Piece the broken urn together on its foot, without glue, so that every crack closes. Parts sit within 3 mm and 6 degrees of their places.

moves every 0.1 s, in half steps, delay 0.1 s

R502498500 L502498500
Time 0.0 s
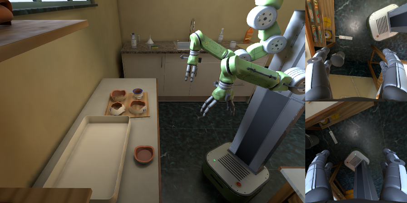C536 R572618495497600498533503594126t518426647i518574647m482574647r482426647e645582481 L588626400500600501600500509126t518574647i518426647m482426647r482574647e664579395

hold
Re496514500 Le498498500
hold
hold
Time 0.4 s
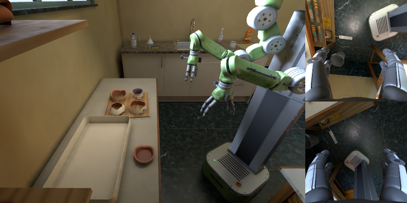C536 R572618495497600498533503594126t518426647i518574647m482574647r482426647e644583481 L588626400500600501600500509126t518574647i518426647m482426647r482574647e664578395

hold
hold
B501500500
B505498500
B514494500
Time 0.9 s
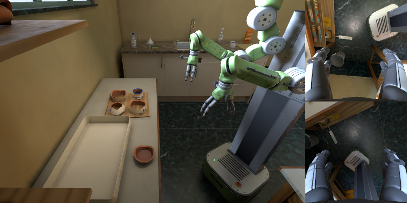C536 R572618495497600498533503594126t518426647i518574647m482574647r482426647e644584481 L588626400500600501600500509126t518574647i518426647m482426647r482574647e664578395

R500500498 B524490500
B533486500
B540482500
B547479500
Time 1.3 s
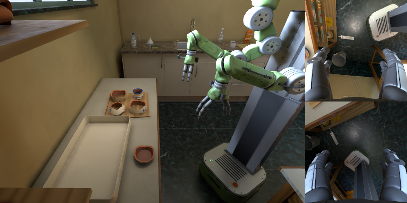C536 R564617494496600498533503594126t518426647i518574647m482574647r482426647e634584480 L580625399499600501600501509126t518574647i518426647m482426647r482574647e655578394

B552478500
B555477500
L504500498 B556476500
B556476500
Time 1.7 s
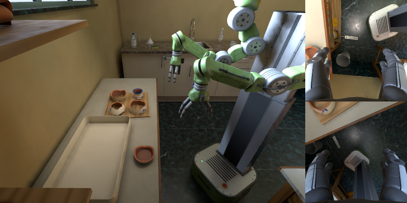C536 R539618492497600498533503594126t518426647i518574647m482574647r482426647e611584478 L556626397500600501600500509126t518574647i518426647m482426647r482574647e632578392

B554477500
B551478501
B546480501
B540483500
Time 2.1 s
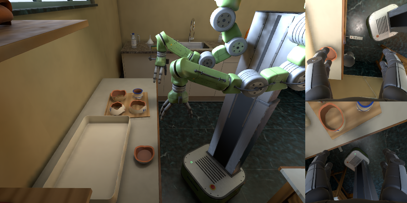C536 R514618489497600498533502594126t518426647i518574647m482574647r482426647e587584476 L531626394500600501600500509126t518574647i518426647m482426647r482574647e607578389

B532486499
B524490500
B514494500
hold
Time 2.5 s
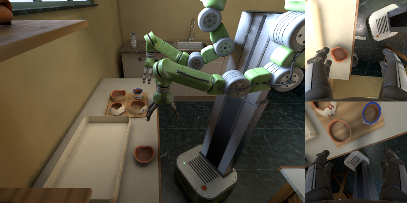C536 R498618488497600498533502594126t518426647i518574647m482574647r482426647e572584474 L515626392500600501600500509126t518574647i518426647m482426647r482574647e592578388

hold
hold
hold
hold
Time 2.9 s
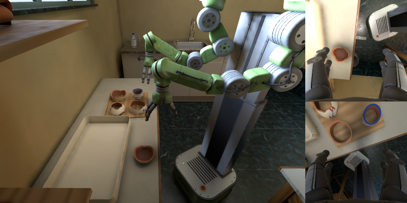C536 R498617488497600498533503594126t518426647i518574647m482574647r482426647e570584474 L515626392500600501600500509126t518574647i518426647m482426647r482574647e591578388

hold
hold
hold
hold
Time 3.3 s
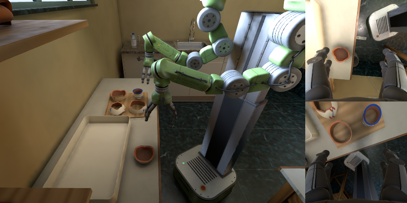C536 R497618487497600498533502594126t518426647i518574647m482574647r482426647e570584474 L514626392500600501600500509126t518574647i518426647m482426647r482574647e590578388

hold
Rt500497499i500503499m500503499r500497499
Rt500489494i500511494m500511494r500489494
Rt500480487i500521488m500521488r500479488
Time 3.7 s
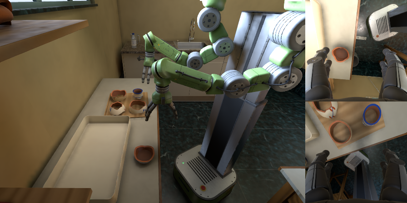C536 R498618488497600498533503594126t518426646i518574647m482574647r482426647e570584474 L515626392500600501600500509126t518574647i518426647m482426647r482574647e590578388

Rt500478483i500524484m500524484r500476484
Rt500483486i500519487m500519487r500481487
Rt500492492
hold
